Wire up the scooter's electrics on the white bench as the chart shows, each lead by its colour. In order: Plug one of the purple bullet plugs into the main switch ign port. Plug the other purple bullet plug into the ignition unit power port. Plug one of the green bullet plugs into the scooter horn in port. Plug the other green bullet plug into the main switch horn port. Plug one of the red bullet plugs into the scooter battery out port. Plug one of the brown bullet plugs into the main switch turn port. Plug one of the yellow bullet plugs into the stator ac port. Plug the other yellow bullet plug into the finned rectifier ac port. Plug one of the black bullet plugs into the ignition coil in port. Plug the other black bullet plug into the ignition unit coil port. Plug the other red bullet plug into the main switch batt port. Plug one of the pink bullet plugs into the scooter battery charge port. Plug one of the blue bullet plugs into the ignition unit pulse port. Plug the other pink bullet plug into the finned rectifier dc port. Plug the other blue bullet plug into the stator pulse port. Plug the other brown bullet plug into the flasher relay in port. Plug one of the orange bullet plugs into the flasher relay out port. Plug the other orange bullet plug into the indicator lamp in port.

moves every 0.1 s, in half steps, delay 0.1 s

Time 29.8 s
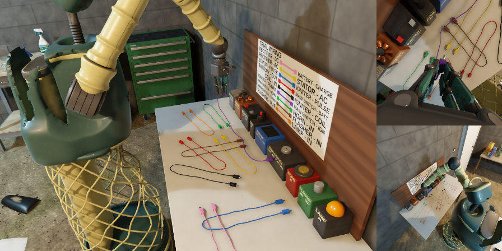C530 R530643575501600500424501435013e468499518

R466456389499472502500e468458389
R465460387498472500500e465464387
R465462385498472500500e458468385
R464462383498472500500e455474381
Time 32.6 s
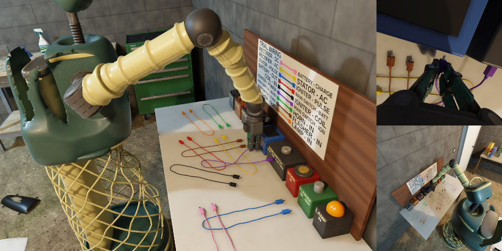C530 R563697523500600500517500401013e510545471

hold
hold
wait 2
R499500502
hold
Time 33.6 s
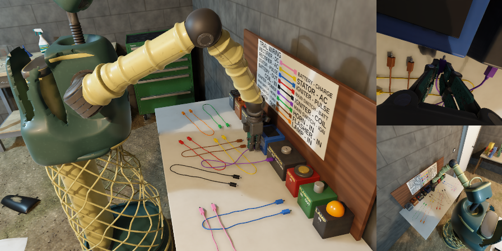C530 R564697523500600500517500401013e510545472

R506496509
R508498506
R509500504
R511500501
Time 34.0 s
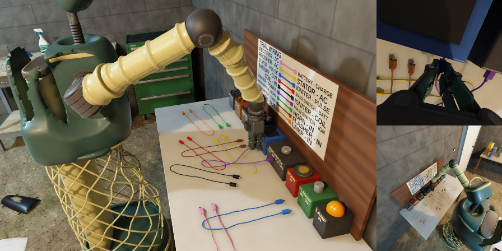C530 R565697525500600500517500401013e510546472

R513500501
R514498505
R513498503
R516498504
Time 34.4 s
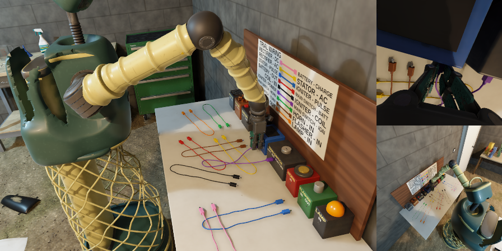C530 R567697525499600500517500401013e511547472

R517498504
R517498504
R500500502500500500500
R500500502501500498500
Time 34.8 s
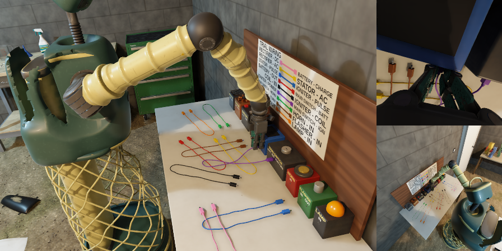C530 R568697525498600499517500401013e511548472

hold
hold
R500498502500500500500
hold
hold
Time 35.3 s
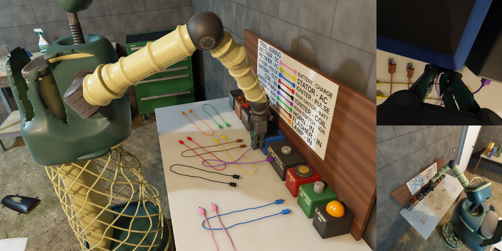C530 R568697525499600500517500401013e511547473

R499498502500500498500
R497498503
hold
hold
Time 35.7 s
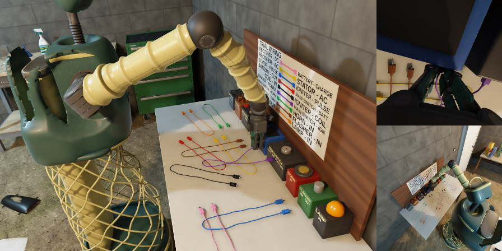C530 R568697525500600499516499401013e511547474

R498498500500500500500
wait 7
R498498500500500500517
hold
hold
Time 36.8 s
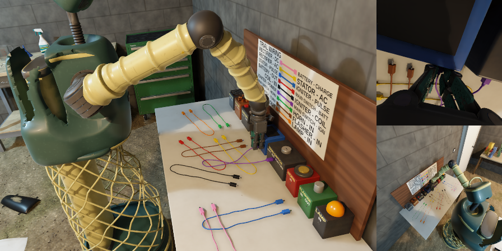C530 R568697525500600499516499401023e511547474

R500500500
R500498500
R494484501
R485466506502498500504
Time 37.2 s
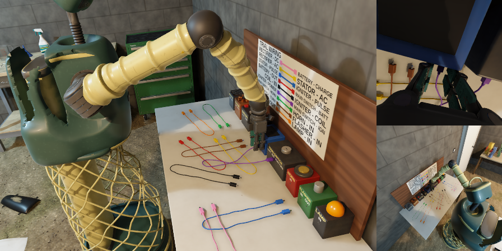C530 R568696525500600499516499401030e510545473

R463458526
R442460548500504500500
R432472573498522500500e478450567
R433482593500542502500
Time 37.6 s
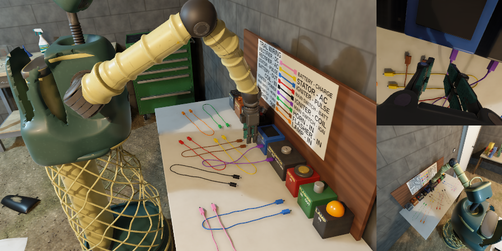C530 R557688535501600500510500400034e506535481

R446490606500558502500
R460496611500566502500
R471500615500570500500e479488629
R475502614500572500500
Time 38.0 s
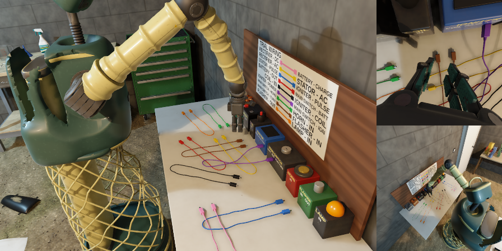C530 R548687559500600500462500407034e501529509

R477502613502574501500
R477502613502574501500
R477506613500570500500e464512617
R477514611500566500500
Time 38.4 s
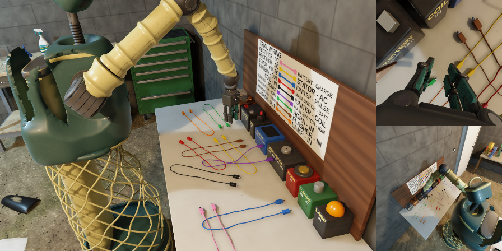C530 R543688584500600499419500442034e494531536

R482532593502556500500e480534585
R488550567502544500500e506548550
R494556534502530500500e523548517
R499548511502516500500e527540499
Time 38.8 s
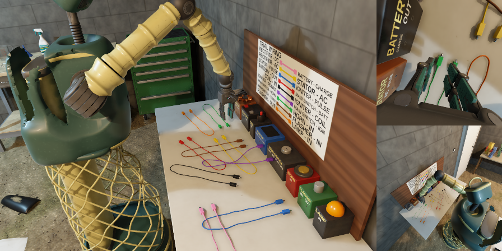C530 R540697599500600499404500473034e493540550

R498530500502506500500e522526490
R498514500e514512488
R500506500e506506492
R500504498500500500500e503504497
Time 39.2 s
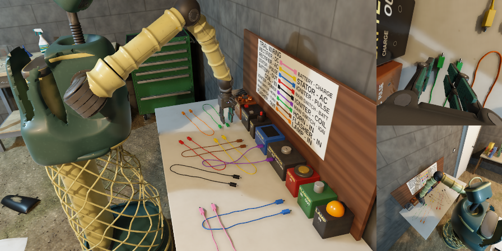C530 R540702600500600500403500476034e497544548

Re502500500
hold
hold
hold
R500502502500498500491
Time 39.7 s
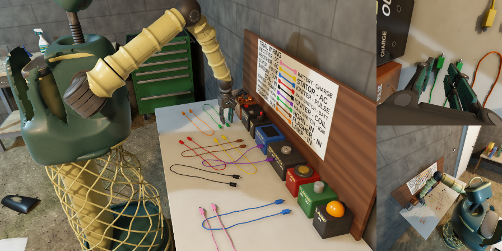C530 R540702600500600500403500476034e497544548

R500506502500492500500
R500510502500492500500
R500510502
R500510500
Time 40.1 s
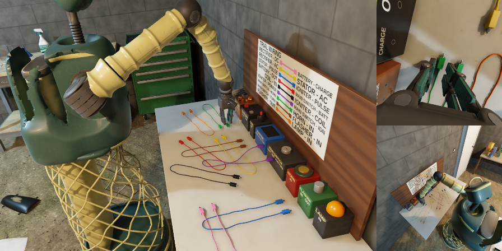C530 R540703600500600500404500472025e498546548

R500510500
R500510500
hold
R498502500
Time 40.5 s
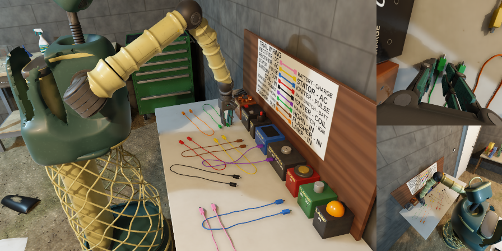C530 R540706600500600500404500472025e498547549

hold
hold
R500500500500498500475
hold
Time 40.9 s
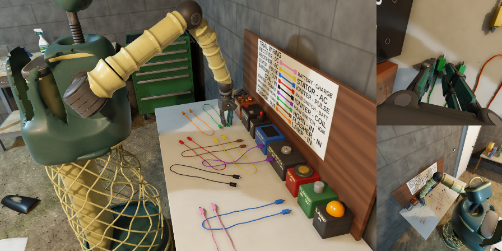C530 R540706600500600500404500472025e498547549

hold
hold
hold
hold
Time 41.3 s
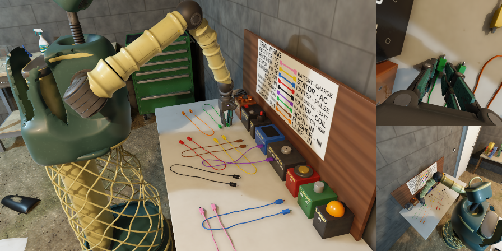C530 R540706600500600500404500471013e498547549

R500496500
R500482500
R500462500
R500432498500494500500e487454472
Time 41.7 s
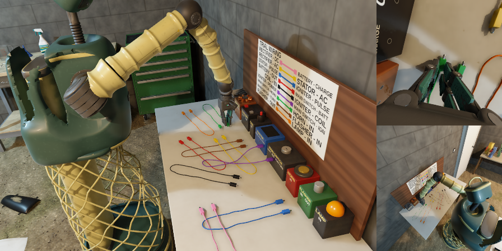C530 R540703600500600500404500471013e497544548

R500406494500488500500e483438457
R501392481498484500500e479428443
R505386470498480500500e480426431
R508386457500478502500
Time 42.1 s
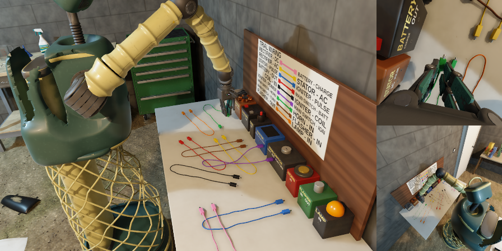C530 R540683597501600500407501462013e492529536

R510390442500478502500
R511398431498476500500e484440403
R514404424498474500500e484448397
R516414416499472502500e485456392
